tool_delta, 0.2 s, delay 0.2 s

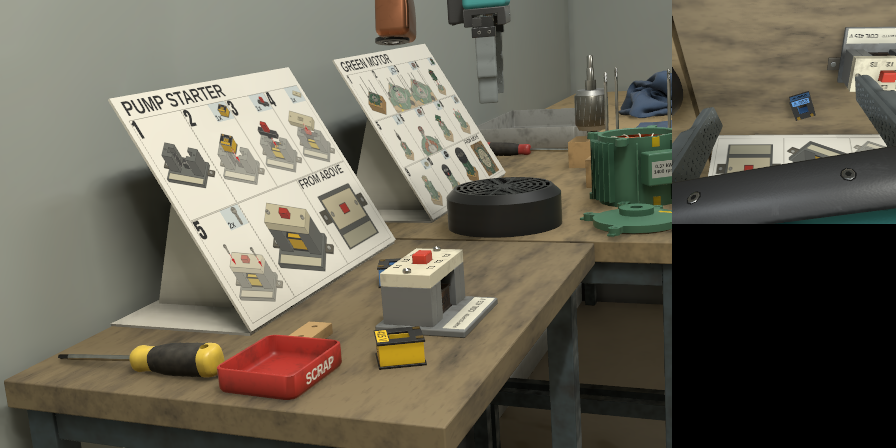R 176 96 1162, 0 100 0, -22 0 -98, 110. Camera 1090, -2 21 98, 100 9 0

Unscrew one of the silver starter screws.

R493514506500500524457
